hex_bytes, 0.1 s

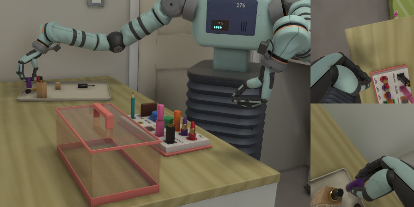R -482 315 1421, 0 100 0, -84 0 -54, 14, tips 13 26 104, 20 53 105, 6 53 105. L 215 238 914, -79 47 40, -42 -88 21, 0, tips 10 -34 103, 18 -38 104, 3 -42 105. Base. Camera 1195, 1 27 96, 100 -4 0

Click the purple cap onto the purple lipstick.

8F57A678B8077FC7BCFFE800800800800800800800800800800800800800800800FFF800800800800800800800800800800800800
